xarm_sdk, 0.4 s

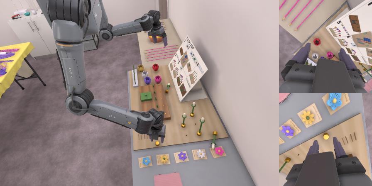R 279 -398 72, 0 0 -100, -95 31 0, 48. L 423 280 263, 17 1 -99, 61 -78 10, 94. Base. Camera 257 -845 928, -4 69 -72, 99 -8 -13
right.set_servo_cartesian([279.0, -397.5, 72.3, -180.0, -0.2, -108.0])
right.set_gripper_position(434)
left.set_servo_cartesian([423.3, 280.4, 262.6, 174.4, -8.1, 38.9])
left.set_gripper_position(850)
base.move(0.0, 0.0, 0.0)

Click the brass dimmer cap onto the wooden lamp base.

right.set_servo_cartesian([276.2, -396.0, 33.6, -180.3, -0.6, -108.1])
left.set_servo_cartesian([423.2, 280.5, 262.5, 174.4, -8.1, 38.9])
base.move(0.0, -0.1, 0.0)
